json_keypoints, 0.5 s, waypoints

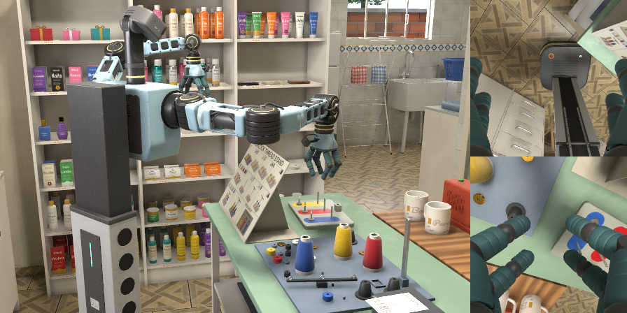R 364 -523 233, 0 1 -100, 23 97 1, 30, tips 19 -23 130, 19 22 130, -19 23 130, -19 -22 130. L 472 146 417, 0 0 -100, 0 -100 0, 112, tips 19 66 131, 19 -66 131, -19 -66 131, -19 66 131. Base. Camera -1008 -1306 672, 75 62 -24, 64 -77 -1
{"right": {"points": [363.8, -524.1, 352.8, 358.3, -547.5, 232.7, 369.7, -499.3, 233.0], "thumb": [18.6, -23.3, 130.0], "index": [18.6, 22.5, 129.5], "middle": [-18.6, 22.5, 129.5], "ring": [-18.6, -22.4, 129.5]}, "left": {"points": [472.1, 146.2, 537.0, 471.8, 80.4, 417.0, 471.8, 212.1, 417.0], "thumb": [18.6, 66.1, 131.0], "index": [18.6, -66.1, 131.0], "middle": [-18.6, -66.1, 131.0], "ring": [-18.6, 66.1, 131.0]}, "base": [0.0, 0.0, 0.000]}

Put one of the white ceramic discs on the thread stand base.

{"right": {"points": [239.6, -585.9, 290.2, 229.8, -613.6, 170.2, 249.7, -557.5, 170.3], "thumb": [18.6, -27.7, 131.2], "index": [18.6, 28.1, 131.3], "middle": [-18.6, 27.8, 131.3], "ring": [-18.6, -28.1, 131.3]}, "left": {"points": [471.9, 146.2, 537.4, 471.8, 80.4, 417.3, 471.8, 212.1, 417.5]}, "base": [0.1, 0.0, 0.000]}
